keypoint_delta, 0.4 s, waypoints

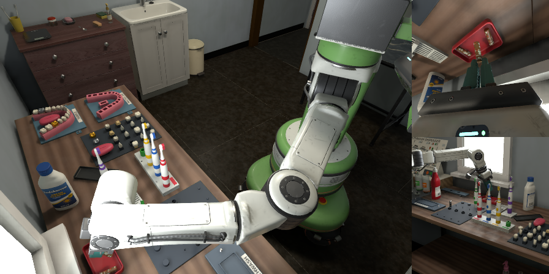R -257 630 271, -39 92 -8, 20 0 -98, 10. Camera 711, 1 68 73, 100 -1 0

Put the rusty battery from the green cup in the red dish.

R501520501500499490496499508
